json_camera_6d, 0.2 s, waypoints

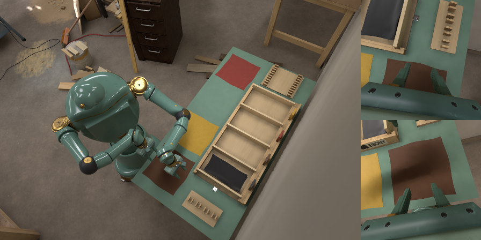R -161 220 1572, 47 62 62, -56 76 -33, 50. L 5 312 1507, 42 61 67, -57 75 -33, 50. Base. Camera 2396, -9 -45 -89
{"right": {"position": [-0.161, 0.220, 1.572], "rotation": [0.676, 0.193, -0.711, -0.564, 0.757, -0.331], "gripper": 0.050}, "left": {"position": [0.005, 0.312, 1.507], "rotation": [0.707, 0.245, -0.664, -0.569, 0.755, -0.327], "gripper": 0.050}, "base": [0.000, 0.000, 0.000]}

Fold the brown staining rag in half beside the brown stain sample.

{"right": {"position": [-0.159, 0.229, 1.595], "rotation": [0.671, 0.200, -0.714, -0.572, 0.752, -0.327], "gripper": 0.050}, "left": {"position": [0.004, 0.322, 1.528], "rotation": [0.702, 0.251, -0.667, -0.576, 0.750, -0.324], "gripper": 0.050}, "base": [0.000, 0.000, 0.000]}
